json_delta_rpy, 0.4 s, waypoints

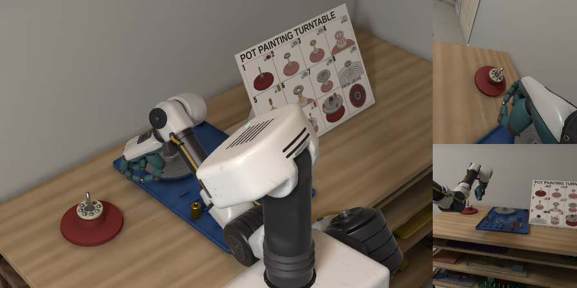R 659 -217 851, -1 0 -100, 76 65 0, 1, tips 18 34 106, 19 56 108, 7 44 65, -10 42 59, -21 41 53. Base. Camera -365 501 1930, 58 -54 -62, -68 -73 0

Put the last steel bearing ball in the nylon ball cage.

{"arm": {"position": {"x": 62.0, "y": 71.6, "z": -0.6}, "rotation": {"roll": 0.0, "pitch": -0.5, "yaw": -4.3}, "grip": 0.00, "thumb": {"thumb_x": 0.1, "thumb_y": 3.0, "thumb_z": -1.2}, "index": {"index_x": 1.1, "index_y": -3.6, "index_z": -2.4}, "middle": {"middle_x": 0.0, "middle_y": 0.1, "middle_z": 0.5}, "ring": {"ring_x": -0.2, "ring_y": -0.2, "ring_z": 0.0}, "little": {"little_x": 0.4, "little_y": 0.0, "little_z": 0.0}}, "base": {"forward": 0.0, "left": 0.1, "turn_left": 0.0}}
